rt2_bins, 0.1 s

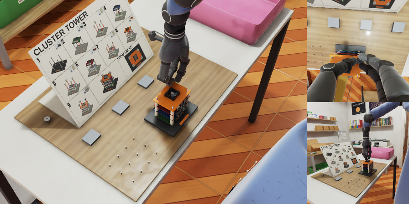R 589 -72 139, -1 2 -100, 34 -94 -2, 5, tips 0 -15 177, 15 11 178, -15 14 179. Camera -79 463 1088, 51 -35 -78, -57 -82 0

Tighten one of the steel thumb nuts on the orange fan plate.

0 129 128 129 128 129 92 248 128 128 128 128 128 128 128 128 128
